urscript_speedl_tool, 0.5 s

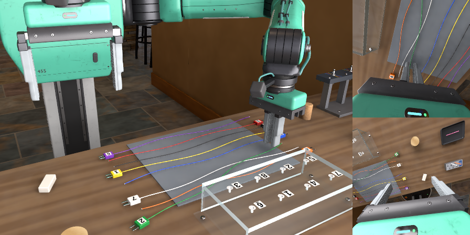R -149 177 492, 0 100 0, -93 0 -36, 110. L 214 371 682, 0 100 0, -62 1 78, 9. Camera 402, 0 42 91, 100 0 0

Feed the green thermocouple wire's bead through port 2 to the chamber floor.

speedl(in_tool([0.000, 0.000, 0.000, 0.00, 0.00, 0.00]), a=5) # right
rq_move(0) # right
speedl(in_tool([-0.001, -0.001, 0.021, 0.01, 0.01, 0.01]), a=5) # left
rq_move(233) # left
